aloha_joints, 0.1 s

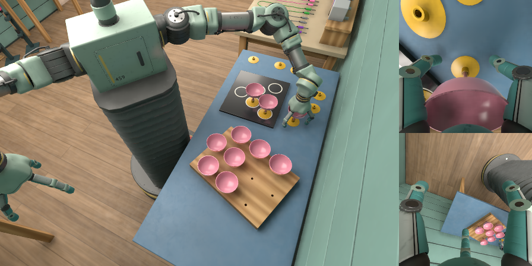R joints 122 58 -102 105 -114 125 59, 436 -334 385, 0 0 -100, -57 82 0, 142, tips 0 -82 147, 71 41 147, -71 41 147. L joints 70 79 -106 75 -101 64 19, 358 619 22, 2 1 -100, 75 66 2, 99, tips 0 57 146, 50 -29 146, -50 -29 146. Torso joints 388. Base. Camera 808 15 952, -52 15 -84, 39 92 -8
[1.225, 1.386, -1.844, 1.313, -1.766, 1.110, 0.327, 0.69, 0.000, 0.057, 0.146, 0.050, -0.029, 0.146, -0.050, -0.029, 0.146, 2.127, 1.008, -1.778, 1.834, -1.983, 2.179, 1.025, 1.00, 0.000, -0.082, 0.147, 0.071, 0.041, 0.147, -0.071, 0.041, 0.147, 0.388, 0.000, 0.000, 0.000]

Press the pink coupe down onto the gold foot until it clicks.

[1.293, 1.428, -1.828, 1.381, -1.841, 1.217, 0.327, 0.66, 0.000, 0.054, 0.147, 0.047, -0.028, 0.147, -0.047, -0.028, 0.147, 2.130, 1.010, -1.778, 1.834, -1.983, 2.181, 1.022, 1.00, 0.000, -0.082, 0.147, 0.071, 0.041, 0.147, -0.071, 0.041, 0.147, 0.387, 0.000, 0.000, 0.000]
